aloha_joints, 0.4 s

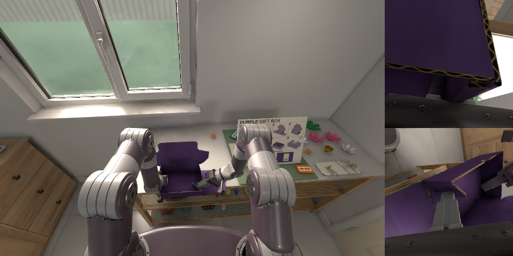R joints 3 55 20 103 -98 -49 93, 384 -39 49, -5 75 -66, -2 66 75, 0. L joints -3 38 46 105 7 -44 0, 439 185 24, 57 5 -82, -6 100 2, 13. Torso joints 747. Base. Camera 24 0 827, 72 0 -69, 1 -100 0
[-0.060, 0.656, 0.801, 1.838, 0.123, -0.764, 0.001, 0.14, 0.050, 0.966, 0.347, 1.802, -1.712, -0.847, 1.628, 0.00, 0.747, 0.000, 0.000, 0.000]

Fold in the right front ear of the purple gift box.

[-0.071, 0.677, 0.818, 1.821, 0.139, -0.809, -0.013, 0.04, -0.045, 0.955, 0.374, 1.842, -1.635, -0.847, 1.656, 0.00, 0.747, 0.000, 0.000, 0.000]
